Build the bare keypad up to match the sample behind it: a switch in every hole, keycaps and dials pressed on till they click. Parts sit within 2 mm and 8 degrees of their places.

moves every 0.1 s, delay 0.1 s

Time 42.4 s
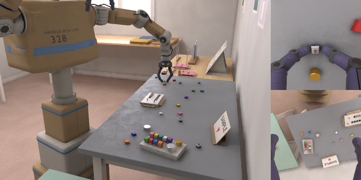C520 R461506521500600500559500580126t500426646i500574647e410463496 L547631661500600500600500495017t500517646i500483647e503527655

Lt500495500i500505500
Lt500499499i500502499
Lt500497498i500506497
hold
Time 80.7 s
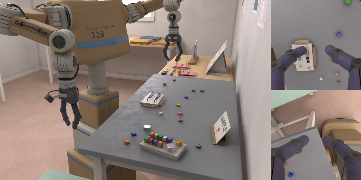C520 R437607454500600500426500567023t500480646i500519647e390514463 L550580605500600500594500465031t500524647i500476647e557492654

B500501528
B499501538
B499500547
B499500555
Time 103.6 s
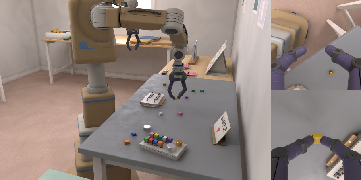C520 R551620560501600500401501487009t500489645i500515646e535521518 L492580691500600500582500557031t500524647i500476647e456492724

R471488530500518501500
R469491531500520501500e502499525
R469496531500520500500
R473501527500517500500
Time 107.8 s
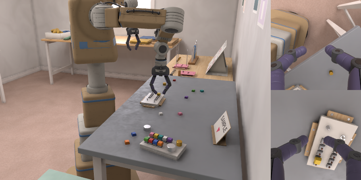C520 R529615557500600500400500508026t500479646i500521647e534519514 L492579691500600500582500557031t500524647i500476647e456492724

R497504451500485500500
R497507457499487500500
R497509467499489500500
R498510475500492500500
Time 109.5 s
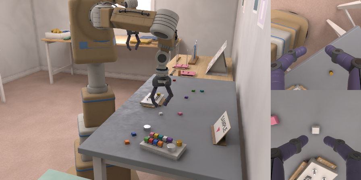C520 R528620531500600500402500480026t500479646i500521647e523521487 L492580690500600500582500557031t500524647i500476647e456492724

R499524500
R499522500e502510504
R499517500e502507505
R499511500
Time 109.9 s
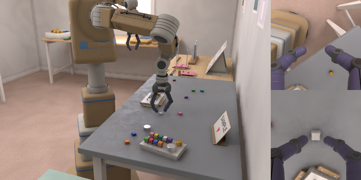C520 R528629531500600500402500480026t500479646i500521647e524526489 L492580690500600500582500557031t500524647i500476647e456492724

R499506499
hold
hold
Rt500504500i500495500
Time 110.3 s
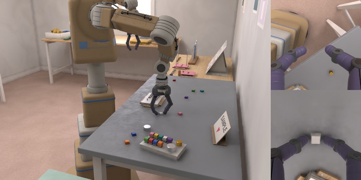C520 R528631531500600500402500480026t500479646i500521646e524527489 L492580691500600500582500557031t500524647i500476647e456492724

R500501500
Rt500504500
Rt500504500i500495500
Rt500504500i500495500
Rt500504500
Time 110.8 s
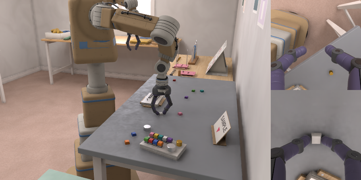C520 R528631531500600500402500480016t500483646i500516646e524527490 L492580690500600500582500557031t500524647i500476647e456492724

Rt500504499i500493498
R499500499t500514493i500477489
R499496499t500524487i500464478
R499488501t500527484i500461474
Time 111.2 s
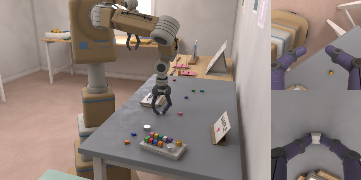C520 R528631531500600500402500480010t500486645i500513646e524527489 L492580690500600500582500557031t500524647i500476647e456492724

R499476508501503500500t500527485
R499468518501507500500i500462475
R497473530500511500500
R497482541499515500500
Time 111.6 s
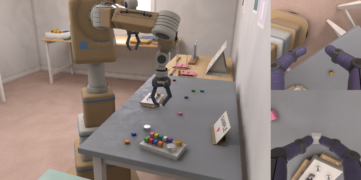C520 R528620536501600501401501487009t500487645i500513646e525522490 L492579690500600500582500557031t500524647i500476647e456492724

R497488550499518501500e522495550
R498491554500520501500e519494554
R498495551500520500500
R497500544500517500500
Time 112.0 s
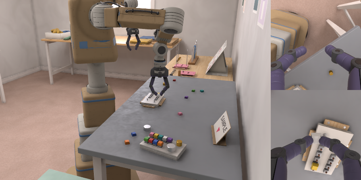C520 R527615558500600500401500514009t500487645i500513646e533520509 L492580691500600500583500557031t500524647i500476647e456492724

R497503535500513500500
R498504525501509500500
R499504516501506500500
R499503508501504500500
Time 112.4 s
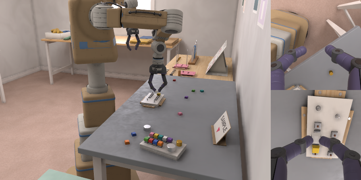C520 R526615572500600500405500532009t500487645i500513646e535522525 L492580691500600500583500557031t500524647i500476647e456492724

R499501503
R499501501
hold
R499501499
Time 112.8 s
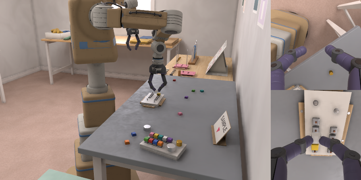C520 R526616573500600500406500534009t500487645i500513646e535522527 L492580691500600500582500557031t500524647i500476647e456492724

hold
hold
hold
R499501498
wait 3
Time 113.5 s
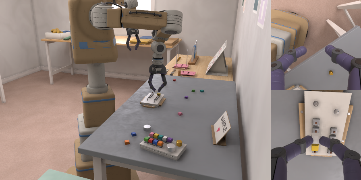C520 R526616573500600501406500534009t500487645i500513646e535522527 L492580691500600500582500557031t500524647i500476647e456492724

R500506500
R500512500499501499500
R500515500
R499514500500501500500
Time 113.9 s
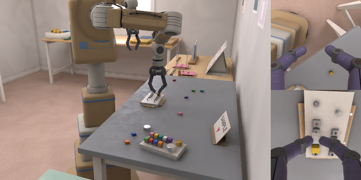C520 R526619573500600500406500535009t500487645i500513646e535524528 L492580691500600500582500557031t500524647i500476647e456492724

R499512500
R499509499
R499508499
R500509499
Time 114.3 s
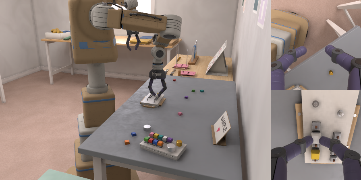C520 R526623573500600500406500535009t500487645i500513646e535527528 L492580691500600500583500557031t500524647i500476647e456492724

R499509500
R499511499
hold
hold
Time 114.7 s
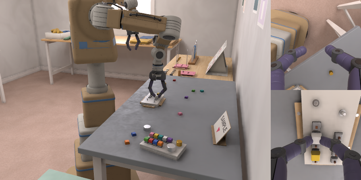C520 R526625574500600500406500535009t500488644i500513645e534529529 L492580691500600500582500557031t500524647i500476647e456492724

hold
R499506498t500514494i500478490
R498502498t500499500i500499500
R498500498t500498500i500501500
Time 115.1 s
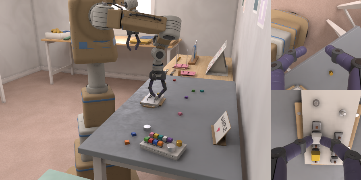C520 R526625574500600500406500535010t500487644i500514645e535529529 L492580691500600500582500557031t500524647i500476647e456492724

R499497498t500496500i500503500
R499491499i500503500
R499485498
R503484493500503500500t500498500i500503500
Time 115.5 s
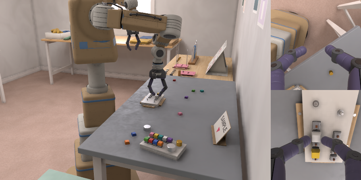C520 R526622573500600500406500535017t500483645i500517646e535527528 L492580691500600500583500557031t500524647i500476647e456492724

R507486486500507500500t500497501i500503501
R513488476500512500500t500497501
R519491467500516500500e497489465
R523495460500519500500t500498500i500501500e494492461
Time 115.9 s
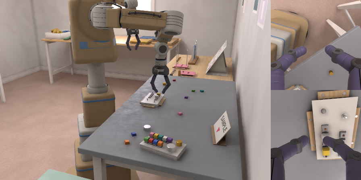C520 R531615566500600500412500548023t500480646i500520646e535523521 L492580691500600500582500557031t500524647i500476647e456492724

R524499457500522500500t500499500e492495462
R525501455500523500500
R525501456500522500500
R523503459500520500500
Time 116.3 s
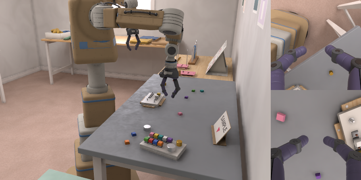C520 R542615547500600500432500573025t500479646i500521646e532520504 L492580691500600500582500557031t500524647i500476647e456492724

R520507464499518500500
R516509472499514499500
R512510479500510499500
R507509487500506499500
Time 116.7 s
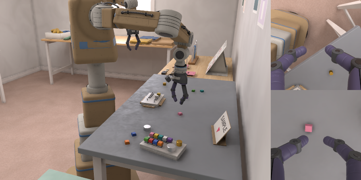C520 R550617533500600500451500587025t500479646i500521646e527521494 L492580690500600500582500557031t500524647i500476647e456492724

R503507492500504499500
hold
hold
R499501500
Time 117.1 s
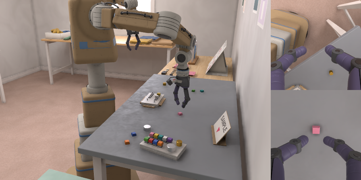C520 R552619530500600500456500590025t500479646i500521646e526523492 L492580690500600500582500557031t500524647i500476647e456492724

hold
R499502500
R499510500
R500520500
R500523500500501500500
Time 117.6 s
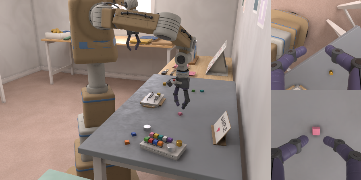C520 R552622530500600500456500590025t500479646i500521646e526524493 L492580690500600500583500557031t500524647i500476647e456492724

R499522500
R499517500500500500500
R499511500
R499506500
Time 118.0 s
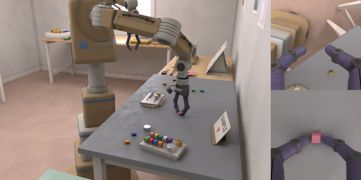C520 R552631531500600500456500590025t500479646i500521646e527529495 L492580690500600500583500557031t500524647i500476647e456492724

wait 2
Rt500504501i500496501
hold
Rt500504500i500496500
Rt500506500i500494500
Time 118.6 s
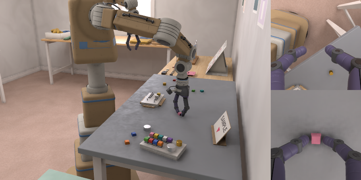C520 R552631531500600500456500590022t500481646i500519647e527529496 L492580691500600500582500557031t500524647i500476647e456492724

R499503499500499500500t500506500i500494500
Rt500506500i500495500
Rt500502499i500498499
R498502500t500512494i500482492
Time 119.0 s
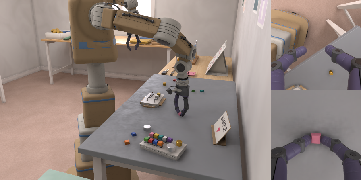C520 R552631530500600500455500590014t500485647i500515647e527529496 L492580691500600500582500557031t500524647i500476647e456492724

R498497500t500523488i500468482e501495500
R498489501t500529483i500460473
R496476509500497500500t500528484i500461474
R492468518500493500500
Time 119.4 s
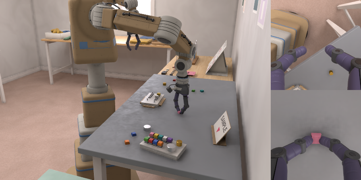C520 R552628531500600500455500589009t500487645i500513646e527527495 L492580690500600500582500557031t500524647i500476647e456492724

R488472531500488500500
R484481542500484500500
R480487551500480501500
R478489557500478501500e515492546
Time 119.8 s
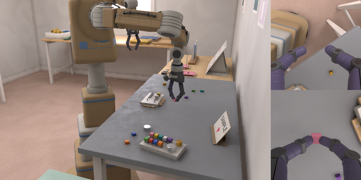C520 R546617546501600500438500579009t500487645i500513646e530522500 L492580690500600500582500557031t500524647i500476647e456492724

R477494559500477500500
R478499557500477500500
R480502552500479501500
R482503545500483500500
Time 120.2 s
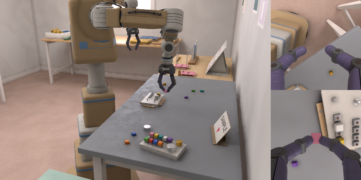C520 R537614571500600500415500553009t500487645i500513646e535521521 L492580691500600500583500557031t500524647i500476647e456492724

R485503536500486500500
R489503526501490500500
R493503516501493500500
R496503509501496500500
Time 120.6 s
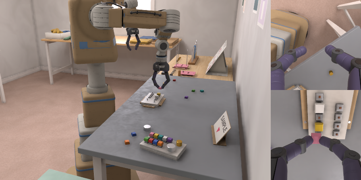C520 R531615585500600500407500536009t500487645i500513646e535522537 L492580691500600500583500556031t500524647i500476647e456492724

R498502504
hold
hold
hold
R500506499
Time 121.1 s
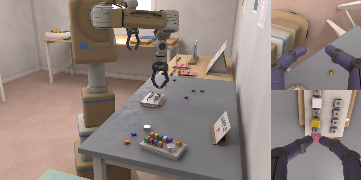C520 R531616587500600500406500534009t500487645i500513646e534523540 L492580691500600500582500557031t500524647i500476647e456492724

R500512499500501499500
R499515499
R499515498
R500511499
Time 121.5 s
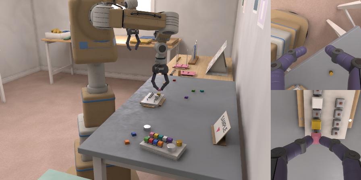C520 R531620587500600500406500535009t500487645i500513646e534525541 L492580691500600500582500557031t500524647i500476647e456492724

R499509500
R499508499
R499509499
R499509499
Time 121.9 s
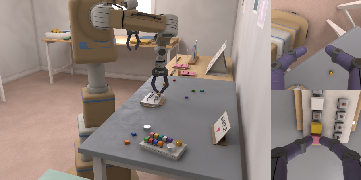C520 R531624587500600500406500535009t500487645i500513646e533528541 L492580691500600500582500557031t500524647i500476647e456492724

R499511499t500526486
hold
hold
R499506498t500521489i500469483
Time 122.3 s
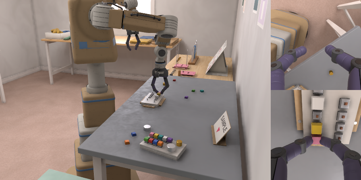C520 R531625587501600500406501535009t500488645i500514645e533529541 L492580691500600500582500557031t500524647i500476647e456492724

R499503498t500507497i500488496
R498500498t500499500i500501500
R498497499t500497500i500502500
R499491499t500496500i500504500
